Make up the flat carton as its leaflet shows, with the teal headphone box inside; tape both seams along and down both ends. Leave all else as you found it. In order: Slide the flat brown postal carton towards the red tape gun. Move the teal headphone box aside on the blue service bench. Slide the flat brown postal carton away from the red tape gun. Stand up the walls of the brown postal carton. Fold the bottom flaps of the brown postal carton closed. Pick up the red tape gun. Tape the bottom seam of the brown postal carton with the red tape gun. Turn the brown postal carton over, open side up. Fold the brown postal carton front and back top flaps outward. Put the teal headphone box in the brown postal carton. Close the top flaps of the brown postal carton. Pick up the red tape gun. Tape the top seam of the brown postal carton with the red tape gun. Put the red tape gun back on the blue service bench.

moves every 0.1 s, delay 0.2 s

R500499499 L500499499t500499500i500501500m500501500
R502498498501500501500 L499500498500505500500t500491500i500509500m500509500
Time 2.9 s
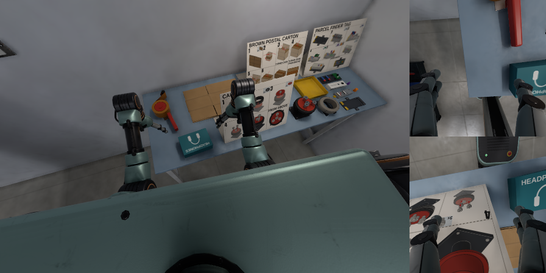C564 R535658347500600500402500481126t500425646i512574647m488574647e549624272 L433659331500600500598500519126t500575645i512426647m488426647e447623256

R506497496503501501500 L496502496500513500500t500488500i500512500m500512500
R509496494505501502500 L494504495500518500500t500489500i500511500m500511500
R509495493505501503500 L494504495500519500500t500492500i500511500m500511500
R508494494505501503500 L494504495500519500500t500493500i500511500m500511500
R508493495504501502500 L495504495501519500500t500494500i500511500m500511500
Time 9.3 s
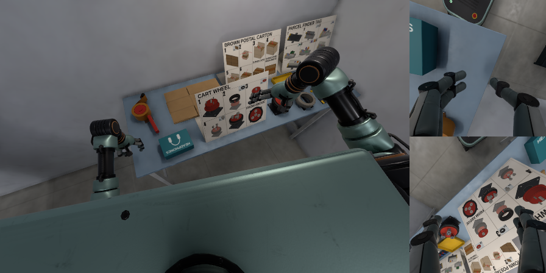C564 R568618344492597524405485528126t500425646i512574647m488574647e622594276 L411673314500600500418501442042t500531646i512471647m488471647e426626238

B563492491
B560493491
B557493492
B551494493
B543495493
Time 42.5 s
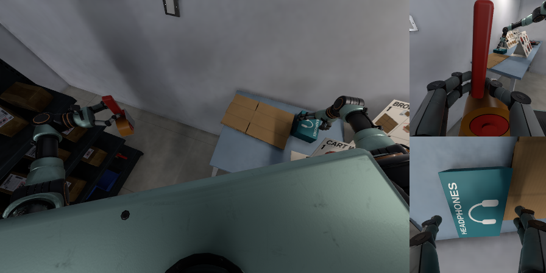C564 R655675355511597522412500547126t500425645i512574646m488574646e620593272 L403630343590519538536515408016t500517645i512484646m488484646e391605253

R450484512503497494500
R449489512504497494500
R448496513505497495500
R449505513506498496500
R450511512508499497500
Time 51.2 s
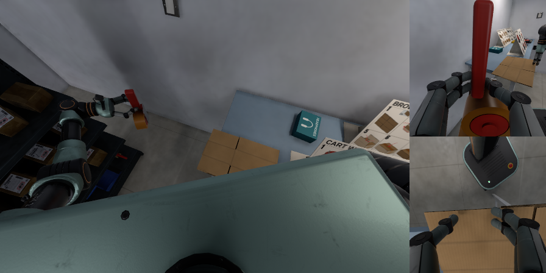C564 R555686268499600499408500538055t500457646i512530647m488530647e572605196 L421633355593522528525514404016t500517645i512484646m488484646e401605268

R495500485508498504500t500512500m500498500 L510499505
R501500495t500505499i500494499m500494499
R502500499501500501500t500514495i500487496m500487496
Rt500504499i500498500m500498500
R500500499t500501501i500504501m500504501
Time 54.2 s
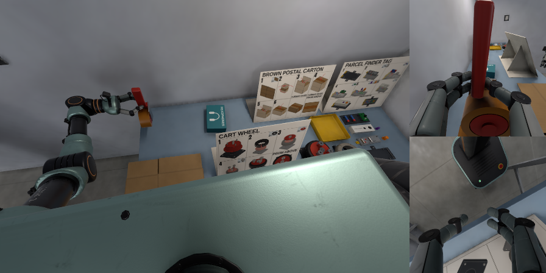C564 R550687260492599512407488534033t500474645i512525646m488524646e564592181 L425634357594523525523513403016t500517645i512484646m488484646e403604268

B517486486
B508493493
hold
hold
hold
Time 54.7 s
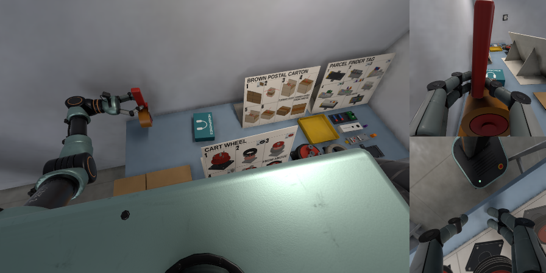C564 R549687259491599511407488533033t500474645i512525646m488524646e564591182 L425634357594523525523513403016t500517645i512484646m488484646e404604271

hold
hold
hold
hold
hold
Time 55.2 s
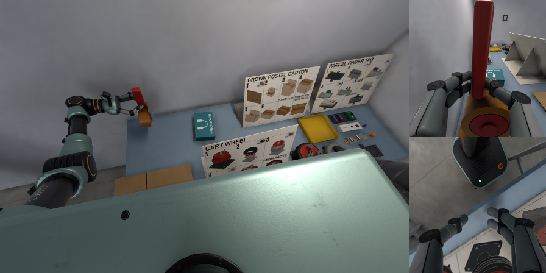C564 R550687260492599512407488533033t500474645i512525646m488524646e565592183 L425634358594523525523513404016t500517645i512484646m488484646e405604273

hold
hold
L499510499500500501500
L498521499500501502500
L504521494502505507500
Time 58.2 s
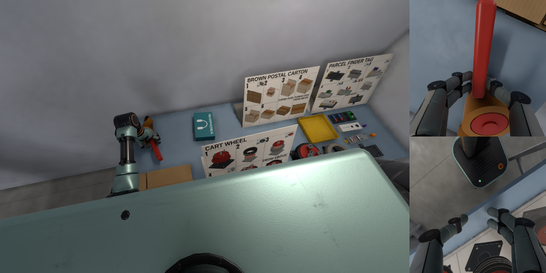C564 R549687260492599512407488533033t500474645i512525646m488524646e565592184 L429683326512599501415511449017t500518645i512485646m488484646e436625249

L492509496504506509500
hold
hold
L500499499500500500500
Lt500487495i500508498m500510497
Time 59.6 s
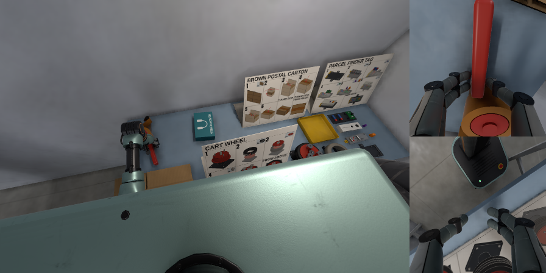C564 R549687260492599512407488533033t500474645i512525646m488524646e565592184 L424688325496600506409499459029t500524645i512478647m488478647e441627243

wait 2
L500499499
hold
L500497499
L500487499
L500475500
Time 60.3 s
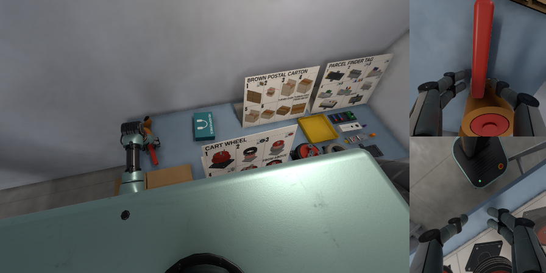C564 R549687260492599512407488533033t500474645i512525646m488524646e565592184 L424688324496600506409499459041t500530645i512471647m488471647e441627243

L501462500
L501454500
L500468499
hold
L499499499
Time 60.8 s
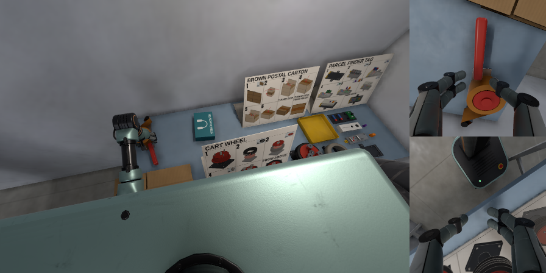C564 R549687261492599512407488533033t500474645i512525646m488524646e565592184 L424672325496600507409500459041t500530645i512471647m488471647e441627243

hold
hold
hold
L500500501
hold
hold
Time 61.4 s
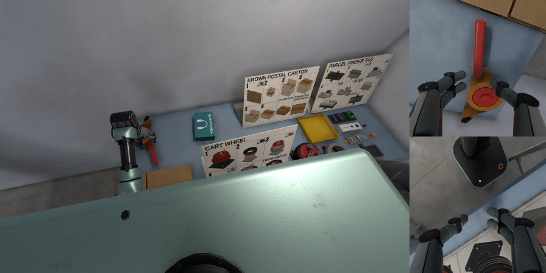C564 R549687261492599512407488533033t500474645i512525646m488524646e565592184 L424671324496600506409499459041t500530645i512471647m488471647e441626244

hold
B498500500
B492501501
B483502503
B473503505
B464504506
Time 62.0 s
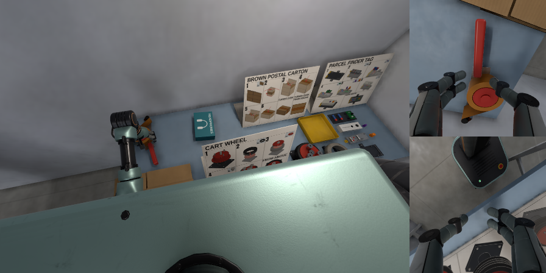C564 R549687260492599511407488534033t500474645i512525646m488524646e565592183 L424671324496600506409499459041t500530645i512471647m488471647e441626243

B456505508
B449506509
B442507510
B437507511
B433507511
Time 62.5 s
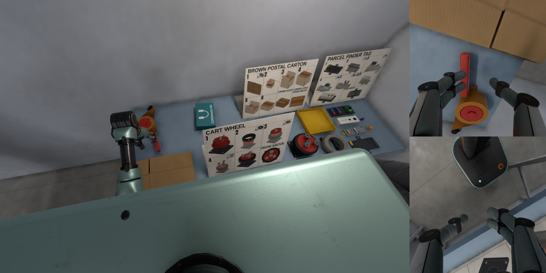C564 R550687260492599512407488533033t500474645i512525646m488524646e565592183 L424671324496600506409499459041t500530645i512471647m488471647e441626243

B431508512
B428508512
B429508512
B429508512
B433508512
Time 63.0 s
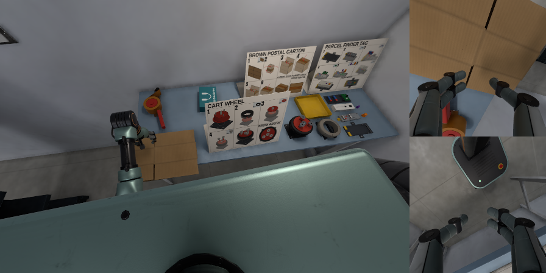C564 R549687261492599512407488533033t500474645i512525646m488524646e565592184 L424671325496600506409499459041t500530645i512471647m488471647e441626244

B437507511
B439506511
B445506510
B453506508
B460505506
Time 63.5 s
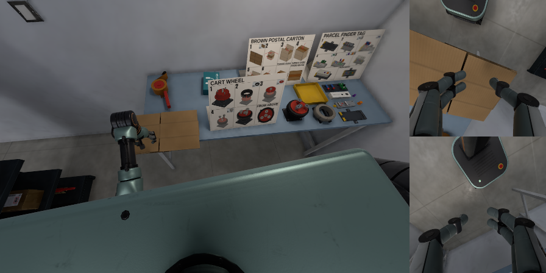C564 R550687261492599512407488533033t500474645i512525646m488524646e565592184 L424671325497600506409499459041t500530645i512471647m488471647e441626245

B468503505
B478502504
B487502503
hold
hold
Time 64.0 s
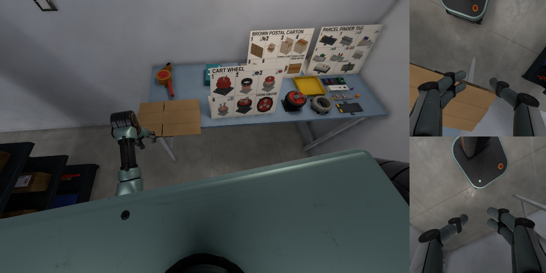C564 R549687261492599512407488533033t500474645i512525646m488524646e565592186 L424671325496600507409500459041t500530645i512471647m488471647e441626246

hold
hold
hold
hold
R500498499 L500498499
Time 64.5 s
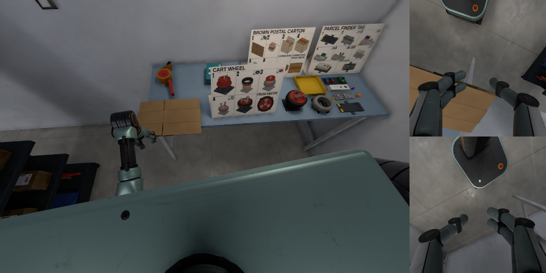C564 R550687260492599512407488534033t500474645i512525646m488524646e565592183 L424671324496600506409499459041t500530645i512471647m488471647e441626244

R500493500e500494500 L500493500e500494500
R500486500e500486500 L500486500e500486500
R500483500e500482500 L500482500e500481500
R500485499e500485500 L500485499e500484500
R500492499 L500492499e500492500
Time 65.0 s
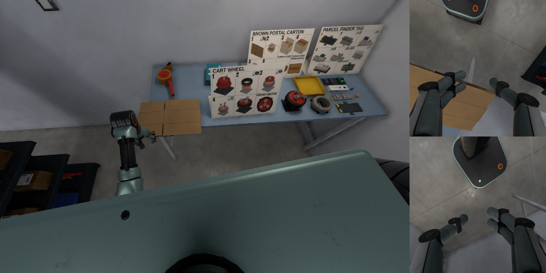C564 R549687260492599512407488533033t500474645i512525646m488524646e565592184 L424670325496600506409499459041t500530645i512471647m488471647e441626244

hold
hold
R491502513503502505500 L502497503504495496500t500497500i500504500m500503500
R482504526505503510500 L505496507509490493500t500495500i500505500m500505500
R478505532506503512500 L505496508510488492500i500505500
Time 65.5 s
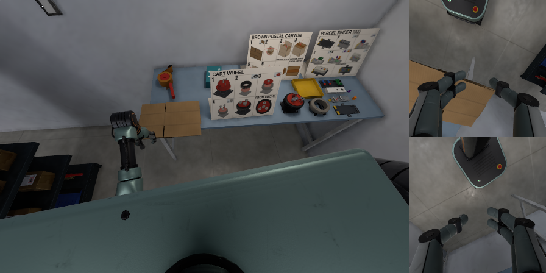C564 R549687261492599512407488533033t500474645i512525646m488524646e564592184 L424671325496600506409499459041t500530645i512471647m488471647e441626244

R478505533506503513500 L506496508511488491500t500495500i500505500m500505500
R478506532506504513500 L506496508511488491500t500499500i500501500m500501500
R478506532507504513500 L506496508511487491500t500493498i500506498m500505498
R479505531507504512500 L505496508510487491500t500498500i500502500m500503500
R479505531507504512500 L505496507511488491500t500495499i500504499m500504499
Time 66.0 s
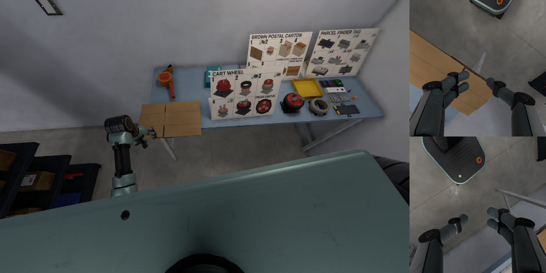C564 R538690276473594523413466537033t500474645i512525646m488524646e567602192 L427669329508597524420520443029t500524645i512477647m488477647e437627239

R478506531506503512500 L506496507511488491500t500490497i500508498m500508498
R478506531506503512500 L506496507511488491500t500499500i500501500m500501500
R478506532507504513500 L506496508510488491500t500504501i500497501m500498501
R478506532507504513500 L506496508510488491500m500496502
R478506531506504512500 L506497508511488491500t500504501i500497501
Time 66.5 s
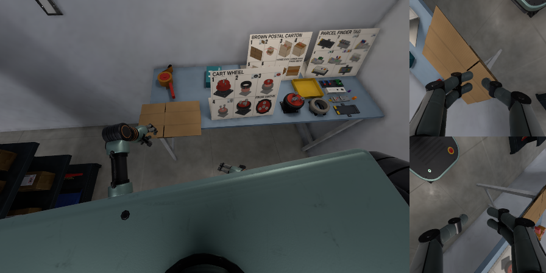C564 R526693294456582535426444537033t500474645i512525646m488524646e565611202 L430667334515588544440544433014t500515643i512484645m488484645e435628231

R479505531506503512500 L507497508511488491500
R478505531507503512500 L507496507511488491500
R478506531507504512500 L507496507511488491500
R477506532506504513500 L506496508511487492500
R478506532506504513500 L507497508510487492500
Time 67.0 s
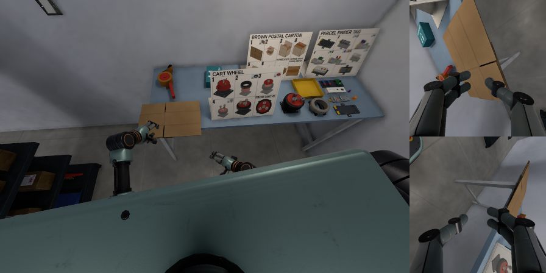C564 R514696311441566548443425533033t500474645i512525646m488524646e561619215 L434665339517576563464565433024t500521645i512480647m488480647e438628224

R478506531506503512500 L507497508510488491500
R478506530506503512500 L507497508511488491500
R476506532507504512500 L507497508511488491500
R478505530506504511500 L507497507510488492500
R487503519504502507500 L504497504506492495500
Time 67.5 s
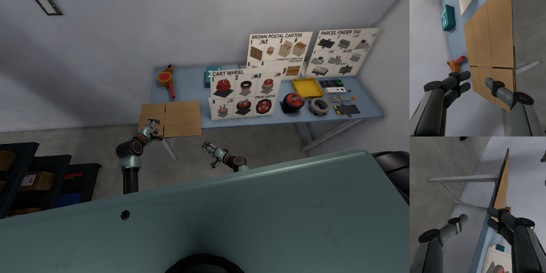C564 R502699328432545558464411527033t500474645i512525646m488524646e555626232 L437663344511560579490580441025t500521645i512479647m488480647e445627220

hold
L500498499501500500500
hold
hold
R496499508 L501500498
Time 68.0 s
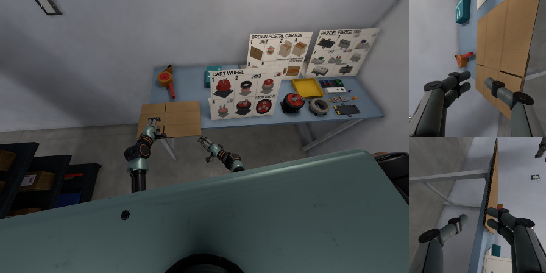C564 R496701337430534563475406523033t500474645i512525646m488524646e551627243 L438662346506551586503586448025t500521645i512479647m488480647e451627218

R492500518500499500500 L502500497
R489500522
R488500521
R488499520
R487498520
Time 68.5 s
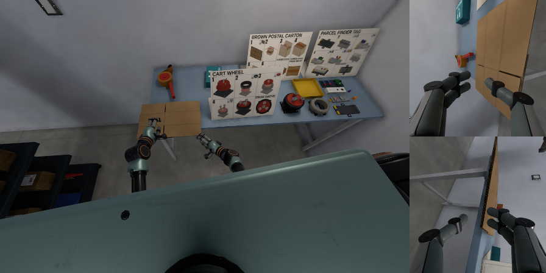C564 R493701343429534562474406522033t500474645i512525646m488524646e550628250 L439663346506551586503586449025t500521645i512479647m488480647e451627218

R488499520
R489499518
R493499512
hold
hold
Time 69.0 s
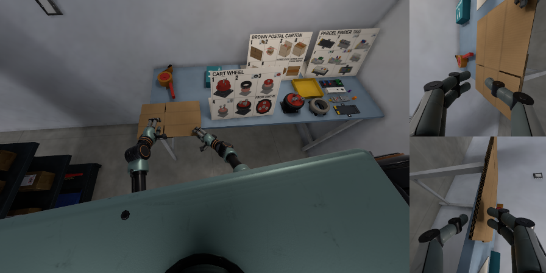C564 R487701354429534562474406522033t500474645i512525646m488524646e546626263 L439663346506551586503586449025t500521645i512479647m488480647e451627218

hold
hold
Rt500504500i500496500m500496500
R500499500i500495500 L500500500
Rt500504500m500496500
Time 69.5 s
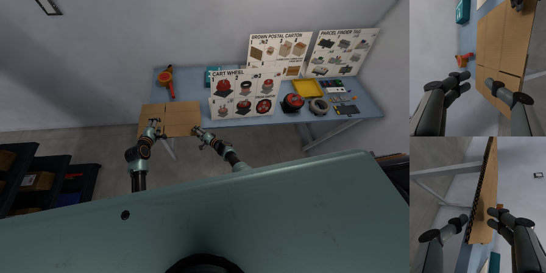C564 R486701355430534562474406522033t500474645i512525646m488524646e545626264 L439663346506551586503586449025t500521645i512479647m488480647e451627218

Rt500504500i500495500m500496500
Rt500504500i500495500m500496500
Rt500504500i500495500m500496500
Rt500504500i500495500m500496500
Rt500504500i500495500m500496500
